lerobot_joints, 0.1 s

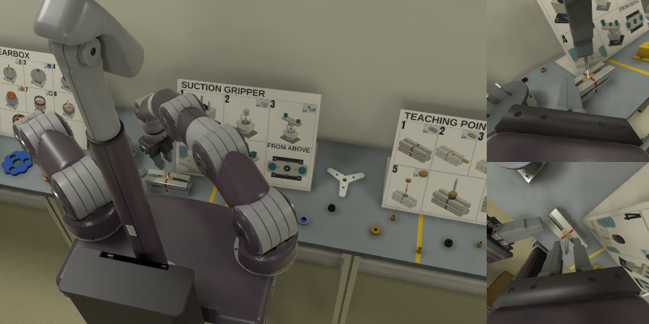R joints -47 68 22 42 0 47 167, 421 201 123, 0 0 -100, 87 -49 0, 24. L joints 52 84 31 86 -75 -80 133, 393 265 81, 85 -46 -25, -52 -74 -43, 0. Torso joints 883. Base. Camera -501 -326 1417, 59 18 -79, 24 -97 -5
{"right_j1.pos": -47.3, "right_j2.pos": 68.4, "right_j3.pos": 22.4, "right_j4.pos": 42.5, "right_j5.pos": -0.2, "right_j6.pos": 46.7, "right_j7.pos": 166.9, "right_grip.pos": 26, "left_j1.pos": 51.5, "left_j2.pos": 84.2, "left_j3.pos": 30.5, "left_j4.pos": 86.0, "left_j5.pos": -75.4, "left_j6.pos": -80.2, "left_j7.pos": 132.8, "left_grip.pos": 0, "t1.pos": 882.7, "forward.pos": 0.0, "left.pos": 0.0, "turn_left.pos": 0.0}

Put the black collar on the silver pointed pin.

{"right_j1.pos": -46.4, "right_j2.pos": 58.4, "right_j3.pos": 25.1, "right_j4.pos": 49.1, "right_j5.pos": -0.1, "right_j6.pos": 47.4, "right_j7.pos": 169.0, "right_grip.pos": 68, "left_j1.pos": 50.2, "left_j2.pos": 76.0, "left_j3.pos": 32.2, "left_j4.pos": 94.7, "left_j5.pos": -68.7, "left_j6.pos": -77.0, "left_j7.pos": 135.2, "left_grip.pos": 43, "t1.pos": 883.1, "forward.pos": -0.1, "left.pos": -0.2, "turn_left.pos": 0.0}
